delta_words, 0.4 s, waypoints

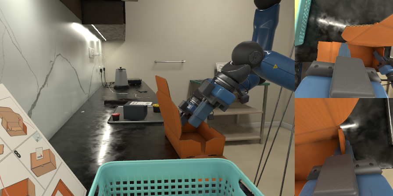R 111 280 807, -65 75 -9, -14 0 99, 13. L 133 173 552, -57 82 10, -8 -17 98, 0. Base. Camera 1167, 0 18 98, 100 1 0

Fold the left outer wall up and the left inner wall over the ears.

R right 2 down 4 away 16 tipleft 1 close 9 L right 26 down 5 away 9 tipaway 5 B500500500
